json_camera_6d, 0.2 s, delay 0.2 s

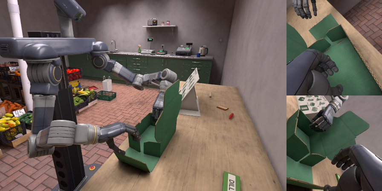R -56 185 586, 56 74 37, 61 -67 41, 50, tips 15 14 124, 21 79 125, 4 79 125, -13 80 122, -28 81 110. L 77 124 848, -1 91 42, 40 -38 83, 29, tips 14 -25 124, 21 -69 125, 4 -69 125, -12 -70 121, -27 -72 109. Base. Camera 503, 1 -94 -34
{"right": {"position": [-0.056, 0.185, 0.586], "rotation": [-0.556, 0.003, 0.831, 0.612, -0.675, 0.413], "gripper": 0.050, "thumb": [0.015, 0.014, 0.124], "index": [0.021, 0.079, 0.125], "middle": [0.004, 0.079, 0.125], "ring": [-0.013, 0.080, 0.122], "little": [-0.028, 0.081, 0.110]}, "left": {"position": [0.077, 0.124, 0.848], "rotation": [-0.915, -0.179, 0.361, 0.402, -0.383, 0.831], "gripper": 0.029, "thumb": [0.014, -0.025, 0.124], "index": [0.021, -0.069, 0.125], "middle": [0.004, -0.069, 0.125], "ring": [-0.012, -0.070, 0.121], "little": [-0.027, -0.072, 0.109]}, "base": [0.000, 0.000, 0.000]}

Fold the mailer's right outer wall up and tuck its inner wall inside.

{"right": {"position": [-0.073, 0.212, 0.561], "rotation": [-0.507, -0.253, 0.824, 0.689, -0.693, 0.212], "gripper": 0.056, "thumb": [0.015, 0.011, 0.124], "index": [0.021, 0.082, 0.125], "middle": [0.004, 0.082, 0.125], "ring": [-0.013, 0.083, 0.122], "little": [-0.027, 0.084, 0.110]}, "left": {"position": [0.070, 0.178, 0.854], "rotation": [-0.915, -0.182, 0.361, 0.404, -0.386, 0.829], "gripper": 0.030, "thumb": [0.014, -0.025, 0.124], "index": [0.021, -0.069, 0.125], "middle": [0.004, -0.069, 0.125], "ring": [-0.012, -0.070, 0.121], "little": [-0.027, -0.072, 0.109]}, "base": [0.000, 0.000, 0.000]}
